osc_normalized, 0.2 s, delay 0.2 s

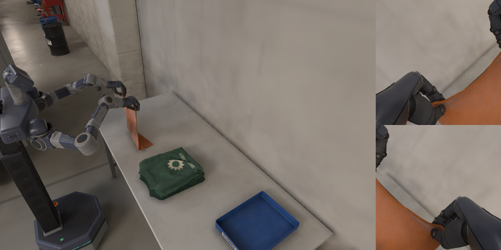R 634 -146 348, 42 11 -90, 87 22 44, 0, tips 16 39 124, 22 53 126, 4 49 126, -12 47 121, -28 49 109. L 632 68 349, 43 -11 -90, -87 21 -44, 0, tips 15 -38 123, 22 -49 125, 6 -49 126, -12 -47 121, -28 -49 110. Base. Camera 215 -1534 1231, 41 70 -59, 86 -51 -1

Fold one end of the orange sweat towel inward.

[0.122, 0.002, 0.115, 0.003, -0.019, -0.012, 1.00, 0.000, 0.000, 0.000, 0.000, 0.000, 0.000, 0.000, 0.000, 0.000, 0.000, 0.000, 0.000, 0.000, 0.000, 0.000, 0.122, 0.000, 0.116, -0.010, -0.019, -0.001, 1.00, 0.000, 0.000, 0.000, 0.000, 0.000, 0.000, 0.000, 0.000, 0.000, 0.000, 0.000, 0.000, 0.000, 0.000, 0.000, 0.000, 0.000, 0.000]
